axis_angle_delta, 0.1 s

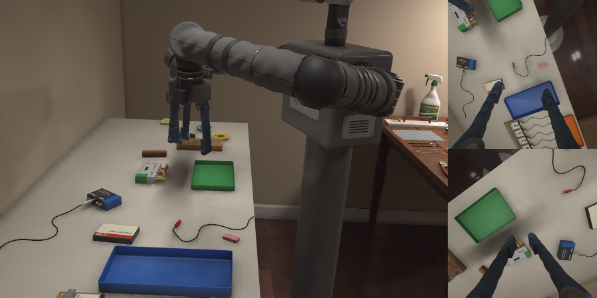R 447 -167 195, 0 0 -100, 67 74 0, 29. L 499 133 284, -3 -11 -99, -59 80 -7, 92. Camera 769 1151 652, -32 -88 -34, -95 33 3

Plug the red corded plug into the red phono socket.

right position: 0.9 2.9 -1.9; rotation: 0.02 -0.04 -1.00 11.5
left position: 2.9 -0.2 -1.4; rotation: -0.11 0.05 0.99 11.6
